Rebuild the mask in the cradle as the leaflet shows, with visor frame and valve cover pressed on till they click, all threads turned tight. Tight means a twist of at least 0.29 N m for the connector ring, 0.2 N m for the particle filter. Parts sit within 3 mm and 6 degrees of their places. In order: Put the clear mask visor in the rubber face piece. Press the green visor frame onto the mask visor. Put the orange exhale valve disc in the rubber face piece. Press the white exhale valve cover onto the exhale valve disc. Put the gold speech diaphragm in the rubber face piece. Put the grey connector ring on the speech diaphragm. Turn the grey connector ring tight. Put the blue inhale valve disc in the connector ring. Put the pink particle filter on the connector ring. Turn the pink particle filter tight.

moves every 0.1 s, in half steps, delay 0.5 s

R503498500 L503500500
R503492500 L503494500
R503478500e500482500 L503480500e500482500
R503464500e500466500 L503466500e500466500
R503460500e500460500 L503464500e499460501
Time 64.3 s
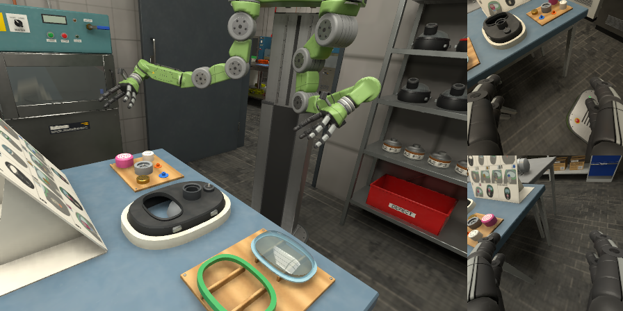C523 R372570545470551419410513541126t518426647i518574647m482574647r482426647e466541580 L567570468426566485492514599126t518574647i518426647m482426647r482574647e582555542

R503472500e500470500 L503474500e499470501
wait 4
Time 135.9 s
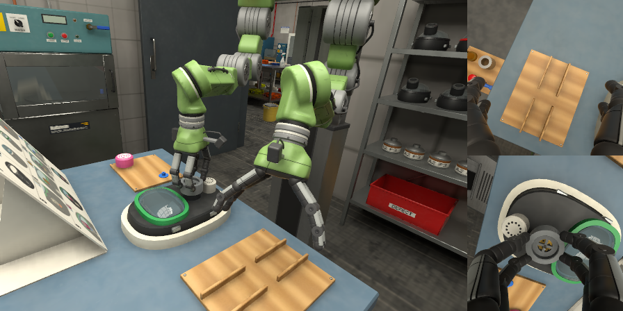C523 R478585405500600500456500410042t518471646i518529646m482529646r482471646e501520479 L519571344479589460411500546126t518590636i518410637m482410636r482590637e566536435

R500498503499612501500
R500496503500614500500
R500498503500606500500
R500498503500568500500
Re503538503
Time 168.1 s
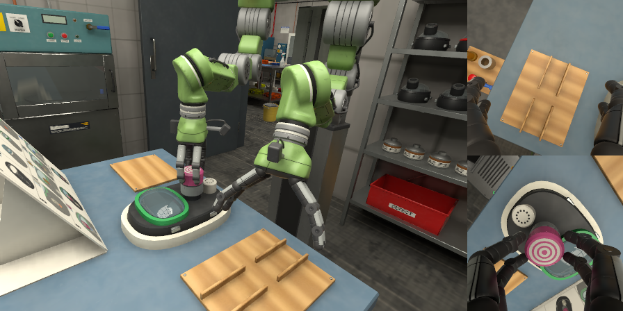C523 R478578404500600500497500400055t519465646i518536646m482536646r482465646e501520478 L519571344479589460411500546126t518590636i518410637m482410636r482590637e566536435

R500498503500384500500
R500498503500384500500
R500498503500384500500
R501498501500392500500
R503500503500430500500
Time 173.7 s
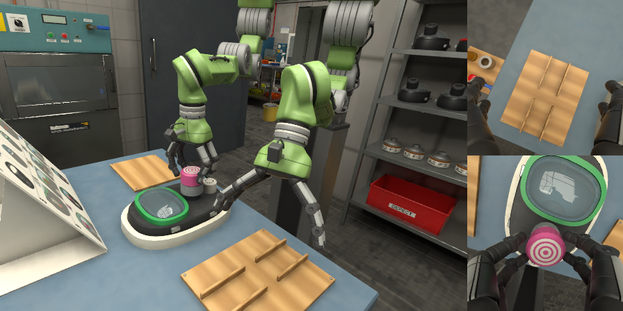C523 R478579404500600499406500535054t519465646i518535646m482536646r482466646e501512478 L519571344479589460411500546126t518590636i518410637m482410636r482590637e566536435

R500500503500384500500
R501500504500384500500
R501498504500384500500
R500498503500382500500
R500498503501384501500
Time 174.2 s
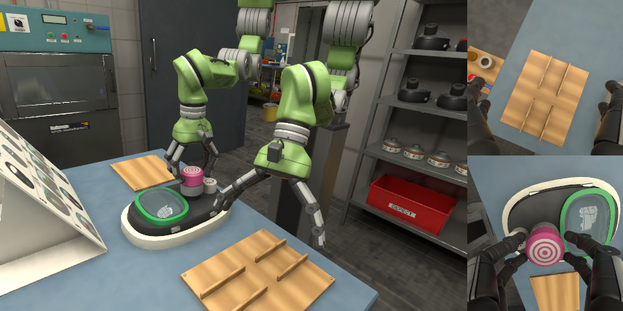C523 R478579404500600500423500436055t519465646i518536646m482536646r482464647e501516478 L519571344479589460411500546126t518590636i518410637m482410636r482590637e566536435

R501498501500384500500
R501498504500384500500
R500500503500384500500
R500500503501384501500
R500498503501384501500
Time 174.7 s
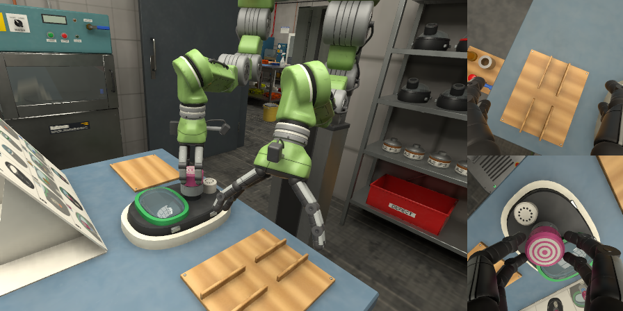C523 R478579404500600500518500402055t519465646i518536646m482536646r482464647e501520478 L519571344479589460411500546126t518590636i518410637m482410636r482590637e566536435

R501498504500384500500
R503498503500384500500
R500498503500382500500
R500498503500390500500
R500498503500430500500
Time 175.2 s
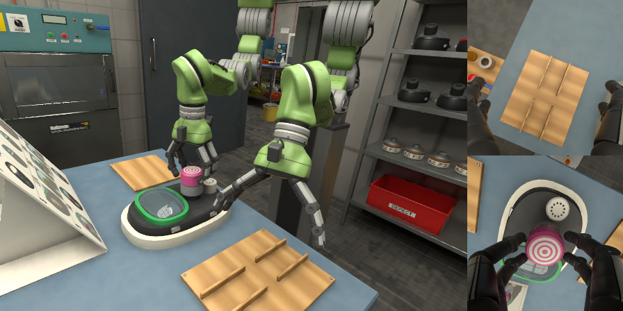C523 R478579404500600500591500458055t519465646i518536646m482536646r482464647e501524478 L519571344479589460411500546126t518590636i518410637m482410636r482590637e566536435

Re499540493
Re498536494
R501500504
hold
hold
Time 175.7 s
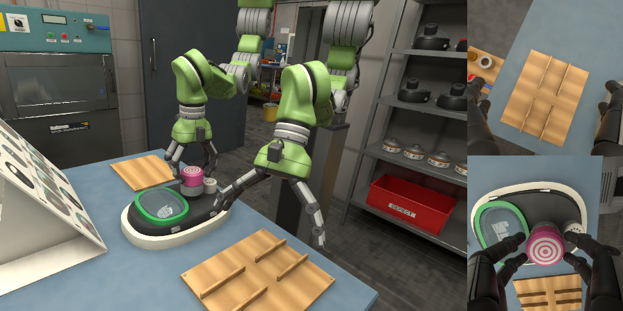C523 R478579404500600500578500562055t519465646i518536646m482536646r482464647e500528477 L519571344479589460411500546126t518590636i518410637m482410636r482590637e566536435

hold
R500498503500504500500t500502500i500498500m500497500r500503500
R500498503500508500500t500508500i500492500m500492500r500508500
R500498503499514501500t500511500i500488500m500488500r500512500
R501498504499524501500t500501500i500498500m500498500r500502500
R501498504500556500500t500503499i500493498m500493498r500506498
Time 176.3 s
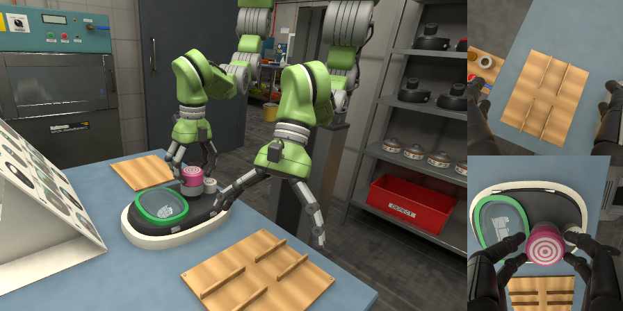C523 R478579404500600500575500566055t519465646i518536646m482536646r482464647e500528477 L519571344479589460411500546126t518590636i518410637m482410636r482590637e566536435

R500498503500590500500t500509498i500485496m500486496r500514496
R501498501500610500500t500513497i500481495m500482495r500519494
R501498501499614499500
R500498503497614500500
R500498503499614501500
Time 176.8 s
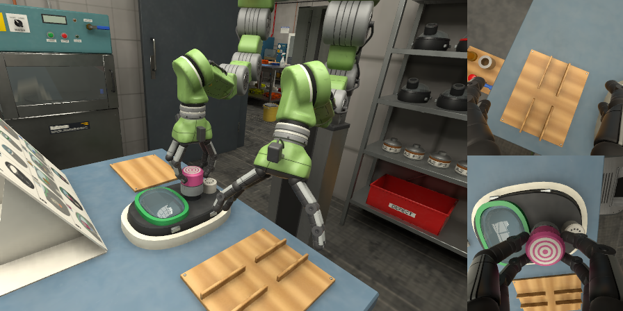C523 R478579404500600500582501557044t519470647i518531647m482530647r482471647e501528478 L519571344479589460411500546126t518590636i518410637m482410636r482590637e566536435

R501498501500614500500
R501498501499614499500e499486499
R500498503499614499500
R501496504497614500500
R503496503499614501500
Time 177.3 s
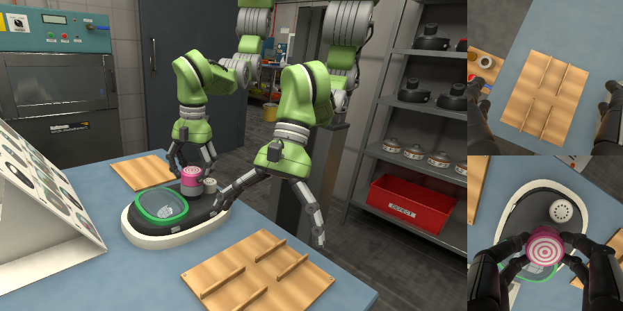C523 R478579404500600500591500459041t519471646i518529646m482528646r482472646e501524478 L519571344479589460411500546126t518590636i518410637m482410636r482590637e566536435

R501498501500614500500
R501498501499614499500
R503496503497614500500
R501498501499614501500
R501498501500614500500
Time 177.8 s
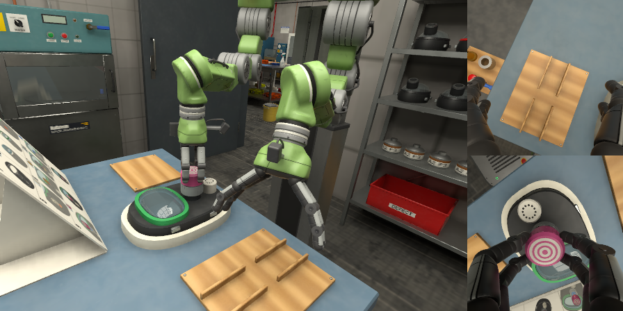C523 R478579404500600500511500401041t519471646i518529646m482528646r482472646e501519478 L519571344479589460411500546126t518590636i518410637m482410636r482590637e566536435

R501496501500614500500
R501498501499614501500
R501498501499614501500
R501496501499614501500
R501498501500614500500
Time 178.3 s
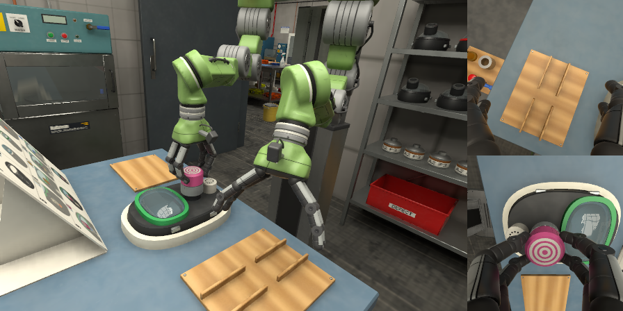C523 R478579404500600500421500439041t519471646i518528646m482528646r482472646e501514478 L519571344479589460411500546126t518590636i518410637m482410636r482590637e566536435

R501498501500606500500
R501496501500568500500
R501496501499526501500
hold
hold
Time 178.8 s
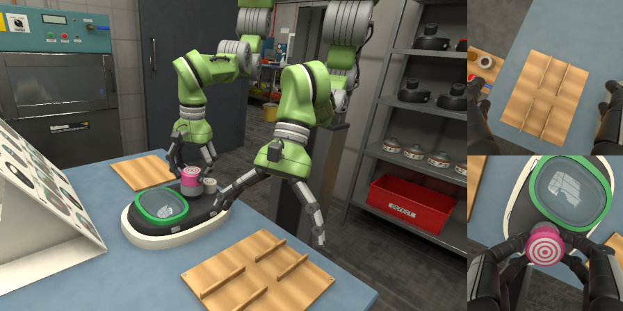C523 R478579404500600500407500537041t519471646i518529646m482528646r482472646e501510478 L519571344479589460411500546126t518590636i518410637m482410636r482590637e566536435

hold
hold
R501496501500502500500t500506498i500490498m500491498r500510498
R501496501500504500500t500501500i500499500m500499500r500501500
R501498501500506500500t500499500i500501500m500501500r500499500
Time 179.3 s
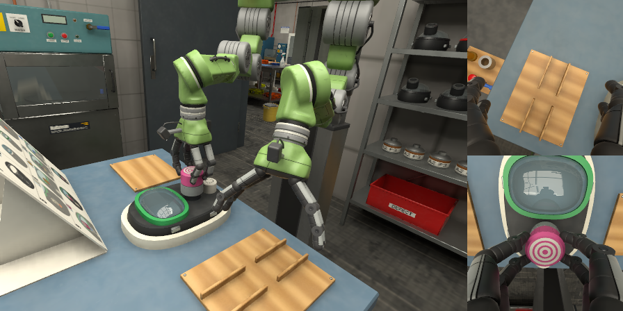C523 R478579404500600500429500571041t519472646i518529646m482528646r482472646e501510478 L519571344479589460411500546126t518590636i518410637m482410636r482590637e566536435

R500498503500506500500t500498500i500501500m500501500r500498500
R500498503500498500500t500498500i500501500m500501500r500498500
R500498503500482500500t500497500i500502500m500501500r500497500
R500498503500444500500t500495500i500505500m500505500r500494500
R500498503500406500500m500505500r500495500
R500500503500388500500i500503500m500505500
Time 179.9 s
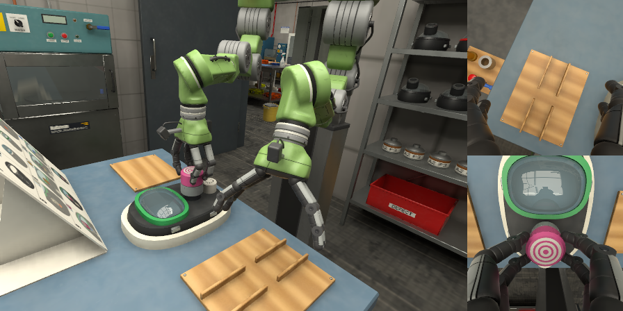C523 R478579404500600500432500573045t519471646i518531647m482531646r482471646e501510478 L519571344479589460411500546126t518590636i518410637m482410636r482590637e566536435

R500500503500384500500i500501500m500502500
R501498504500382500500
R501498504500382500500m500499500
R501500504500384500500
R500500503500384500500
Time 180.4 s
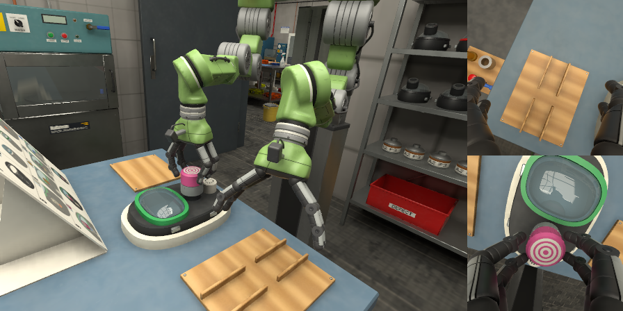C523 R478579404500600500406500534055t519465646i518536647m482535647r482465646e501512478 L519571344479589460411500546126t518590636i518410637m482410636r482590637e566536435

R500498503500382500500
R500498503501382501500
R500498503501382501500
R500498503500382500500
R500498503500384500500
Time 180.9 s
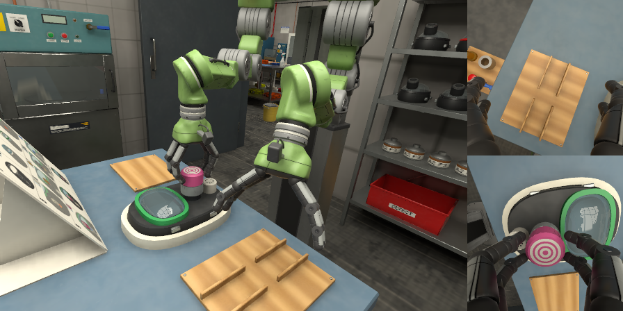C523 R478579404500600499424500435055t519465646i518536647m482536647r482464646e501516479 L519571344479589460411500546126t518590636i518410637m482410636r482590637e566536435

R501500504500384500500
R503498503500382500500
R501500504501382501500
R500498503501382501500
R500498503500384500500
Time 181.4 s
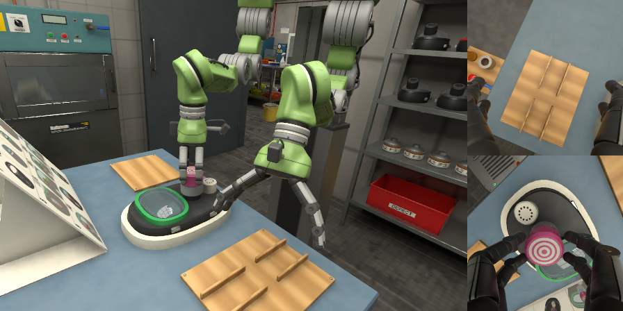C523 R478579404500600500520500402055t519465646i518536647m482536647r482464646e501520478 L519571344479589460411500546126t518590636i518410637m482410636r482590637e566536435

R500498503500384500500
R501498501500382500500
R501498501501382501500
R500498503500390500500
R501498504500430500500
